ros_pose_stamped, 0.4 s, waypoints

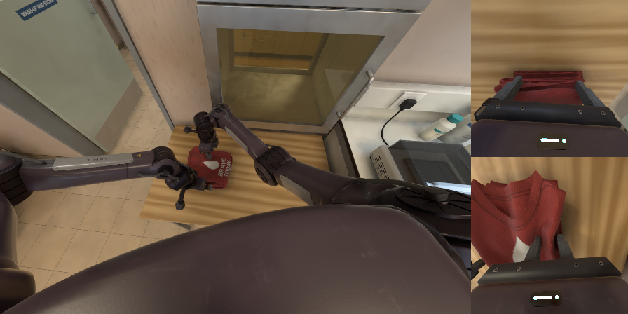R 554 -6 86, -2 1 -100, 90 -44 -2, 32. L 407 80 84, 22 -11 -97, 47 88 1, 110. Base. Camera 122 -16 740, 50 -13 -86, -26 -97 0
right_pose: {position: {x: 0.5535, y: -0.0055, z: 0.0855}, orientation: {x: -0.849, y: -0.528, z: 0.004, w: 0.009}}
right_gripper: {position: 0.0323}
left_pose: {position: {x: 0.4068, y: 0.0798, z: 0.0842}, orientation: {x: 0.242, y: 0.962, z: -0.028, w: 0.122}}
left_gripper: {position: 0.1097}
base: {forward: 0.0000, left: 0.0000, turn_left: 0.000}

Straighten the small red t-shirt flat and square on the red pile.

right_pose: {position: {x: 0.5597, y: -0.0084, z: 0.0854}, orientation: {x: -0.849, y: -0.528, z: 0.004, w: 0.009}}
right_gripper: {position: 0.0404}
left_pose: {position: {x: 0.4066, y: 0.0800, z: 0.0844}, orientation: {x: 0.242, y: 0.962, z: -0.028, w: 0.122}}
base: {forward: -0.0001, left: -0.0001, turn_left: 0.000}
